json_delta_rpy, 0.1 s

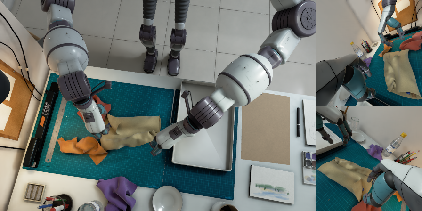R 734 -164 104, -26 2 -96, 94 22 -25, 40, tips 22 28 153, 30 88 154, 6 88 154. L 792 87 102, 12 -13 -98, -67 72 -18, 41, tips 21 -28 153, 30 -88 154, 5 -89 154. Base. Camera 924 78 1038, -29 -3 -96, -14 99 1

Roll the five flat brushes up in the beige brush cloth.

{"left": {"position": {"x": 2.7, "y": -1.6, "z": -2.3}, "rotation": {"roll": -2.0, "pitch": -0.7, "yaw": -2.4}}}
